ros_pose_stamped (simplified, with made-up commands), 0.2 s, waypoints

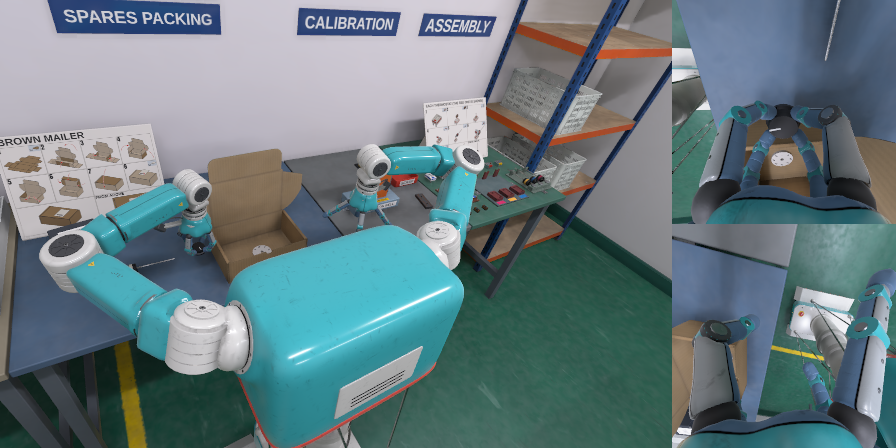R 311 -240 979, 5 -1 -100, -83 56 -5, 71, tips 0 -42 123, 95 0 110, 0 42 123, -97 0 108. L 478 178 895, 10 1 -100, 68 73 7, 28, tips 0 19 123, 20 0 123, 0 -23 123, -22 0 123. Base. Camera -345 338 1663, 62 -47 -63, -51 -85 14
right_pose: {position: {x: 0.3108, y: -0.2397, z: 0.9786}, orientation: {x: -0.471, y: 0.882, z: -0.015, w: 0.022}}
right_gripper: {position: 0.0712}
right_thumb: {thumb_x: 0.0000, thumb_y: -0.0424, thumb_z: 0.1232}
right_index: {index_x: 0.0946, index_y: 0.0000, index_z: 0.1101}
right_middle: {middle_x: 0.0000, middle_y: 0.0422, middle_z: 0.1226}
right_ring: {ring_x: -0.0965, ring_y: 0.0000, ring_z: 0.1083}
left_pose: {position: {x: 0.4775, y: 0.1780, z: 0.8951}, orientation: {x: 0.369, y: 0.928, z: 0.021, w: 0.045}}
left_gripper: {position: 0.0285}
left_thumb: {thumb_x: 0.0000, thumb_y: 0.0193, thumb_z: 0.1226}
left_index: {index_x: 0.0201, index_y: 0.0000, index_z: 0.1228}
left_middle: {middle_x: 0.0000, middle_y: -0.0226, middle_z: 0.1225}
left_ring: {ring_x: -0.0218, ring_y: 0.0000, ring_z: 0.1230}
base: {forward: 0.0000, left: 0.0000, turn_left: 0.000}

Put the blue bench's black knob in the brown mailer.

right_pose: {position: {x: 0.3107, y: -0.2397, z: 0.9786}, orientation: {x: -0.471, y: 0.882, z: -0.015, w: 0.022}}
right_gripper: {position: 0.0714}
right_thumb: {thumb_x: 0.0000, thumb_y: -0.0420, thumb_z: 0.1227}
right_index: {index_x: 0.0964, index_y: 0.0000, index_z: 0.1083}
right_middle: {middle_x: 0.0000, middle_y: 0.0416, middle_z: 0.1225}
right_ring: {ring_x: -0.0965, ring_y: 0.0000, ring_z: 0.1085}
left_pose: {position: {x: 0.4916, y: 0.1310, z: 0.9007}, orientation: {x: 0.369, y: 0.927, z: 0.025, w: 0.056}}
left_gripper: {position: 0.0138}
left_thumb: {thumb_x: 0.0000, thumb_y: 0.0064, thumb_z: 0.1166}
left_index: {index_x: 0.0000, index_y: 0.0000, index_z: 0.1128}
left_middle: {middle_x: 0.0000, middle_y: -0.0039, middle_z: 0.1133}
left_ring: {ring_x: -0.0011, ring_y: 0.0000, ring_z: 0.1126}
base: {forward: 0.0000, left: 0.0000, turn_left: 0.001}
